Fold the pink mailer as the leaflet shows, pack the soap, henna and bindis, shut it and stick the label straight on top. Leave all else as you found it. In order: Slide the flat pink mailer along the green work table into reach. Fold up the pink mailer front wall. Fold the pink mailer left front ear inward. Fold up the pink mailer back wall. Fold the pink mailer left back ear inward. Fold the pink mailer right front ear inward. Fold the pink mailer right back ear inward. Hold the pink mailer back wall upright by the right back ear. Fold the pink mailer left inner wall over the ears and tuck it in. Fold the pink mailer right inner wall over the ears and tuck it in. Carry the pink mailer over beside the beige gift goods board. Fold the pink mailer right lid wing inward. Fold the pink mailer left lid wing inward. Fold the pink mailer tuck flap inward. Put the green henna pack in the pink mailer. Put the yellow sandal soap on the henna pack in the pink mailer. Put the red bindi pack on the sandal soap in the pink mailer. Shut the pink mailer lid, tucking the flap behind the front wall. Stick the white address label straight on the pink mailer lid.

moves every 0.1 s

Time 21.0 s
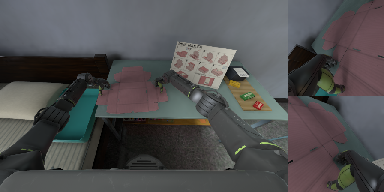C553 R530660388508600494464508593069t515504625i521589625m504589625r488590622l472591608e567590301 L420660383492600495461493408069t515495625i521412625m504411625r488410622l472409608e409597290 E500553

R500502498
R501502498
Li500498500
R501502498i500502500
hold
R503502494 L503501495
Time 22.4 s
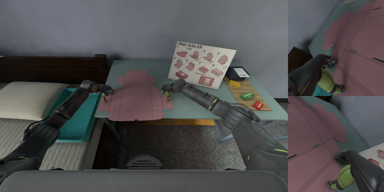C553 R540660368507600496464507593071t515504625i521591625m504589625r488590622l472591608e591595288 L430660368492600496461493408071t515495625i521409625m504411625r488410622l472409608e401604276 E500553

R519502466i499496501 L518501473
R519502466 L518501473i501503500
R518502467i499495500 L517501473
R517502469i500495500 L516500474
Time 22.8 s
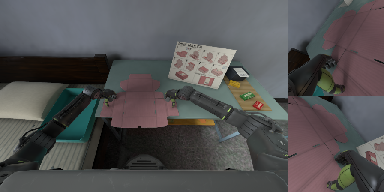C553 R548660354507600496464507593070t515504625i520589625m504589625r488590622l472591608e603595279 L438660356491600496461493408070t515495625i521411625m504411625r488410622l472409608e398607270 E500553

R516502472 L515501475498500500500i501502501
R514502474 L514501477
R512502477 L512501479
R509502483 L508501483499500500500
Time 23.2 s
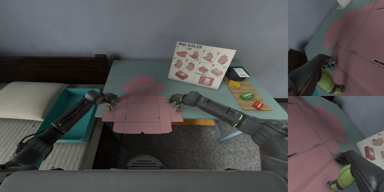C553 R553660345507600496465507593070t515504625i521589625m504589625r488590622l472591608e610593271 L443660348492600495461492408070t515495625i521411626m504411625r488410622l472409608e396609265 E500553

hold
R502502496
hold
Ri501498501
